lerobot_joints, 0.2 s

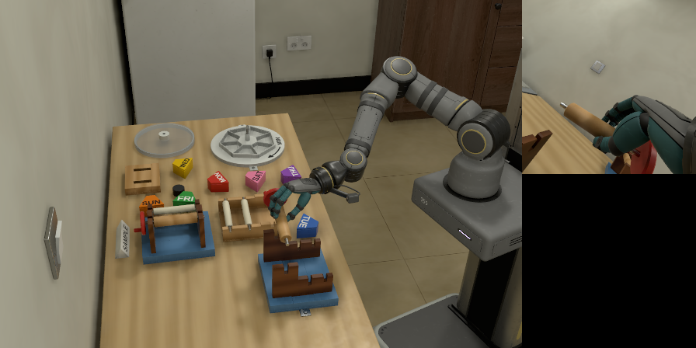R joints 70 69 76 116 2 -39 -57, 624 -28 969, 69 14 -71, 72 -12 68, 21, tips 14 22 105, 20 57 105, 5 55 105. Torso joints 524. Base. Camera 1210 994 1887, -38 -73 -56, -89 46 0
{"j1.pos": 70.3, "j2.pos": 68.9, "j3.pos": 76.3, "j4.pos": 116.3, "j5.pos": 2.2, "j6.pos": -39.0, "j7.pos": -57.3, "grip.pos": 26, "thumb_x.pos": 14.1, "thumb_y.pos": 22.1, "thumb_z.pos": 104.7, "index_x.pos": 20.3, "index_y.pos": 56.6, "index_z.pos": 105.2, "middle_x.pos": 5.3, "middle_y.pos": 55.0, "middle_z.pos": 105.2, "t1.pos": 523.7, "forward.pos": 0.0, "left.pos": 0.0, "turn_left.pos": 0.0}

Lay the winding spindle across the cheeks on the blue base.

{"j1.pos": 68.6, "j2.pos": 80.4, "j3.pos": 73.5, "j4.pos": 115.7, "j5.pos": -9.1, "j6.pos": -46.2, "j7.pos": -51.9, "grip.pos": 8, "thumb_x.pos": 14.7, "thumb_y.pos": 30.1, "thumb_z.pos": 102.8, "index_x.pos": 19.2, "index_y.pos": 53.7, "index_z.pos": 104.7, "middle_x.pos": 5.1, "middle_y.pos": 51.6, "middle_z.pos": 104.1, "t1.pos": 523.8, "forward.pos": -0.2, "left.pos": 0.2, "turn_left.pos": 0.0}
